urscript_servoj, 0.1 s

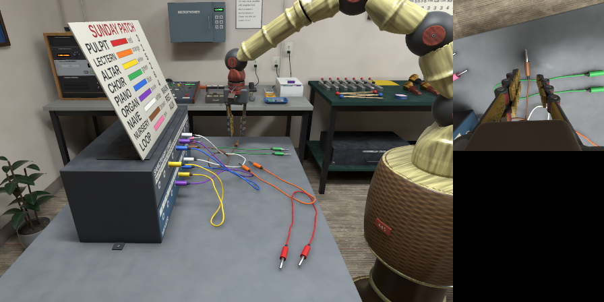R joints 43 31 21 71 -5 55 80, 528 -486 75, -4 -7 -100, -87 49 0, 32. Torso joints 183. Base. Camera 894 553 494, -27 -87 -42, -95 30 -1
servoj([0.7434, 0.5395, 0.3727, 1.2474, -0.0953, 0.9571, 1.3891])
rq_move(193)
set_torso([0.183])
set_base([0.000, 0.000, 0.0000])

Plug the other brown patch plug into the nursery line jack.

servoj([0.7568, 0.5181, 0.4120, 1.2901, -0.0573, 0.8422, 1.3344])
set_base([0.000, 0.000, 0.0002])
